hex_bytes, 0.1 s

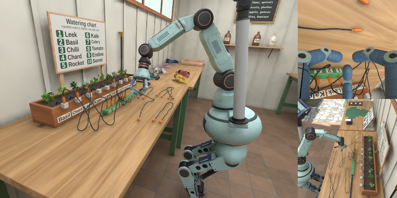R -38 301 864, -10 91 -39, -43 -40 -81, 20, tips 0 -18 133, 16 9 133, -16 9 133. Base. Camera 418, 2 35 94, 100 -6 0

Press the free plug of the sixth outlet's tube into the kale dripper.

8348728888807F3634DB3800800800800800800800800800800800800
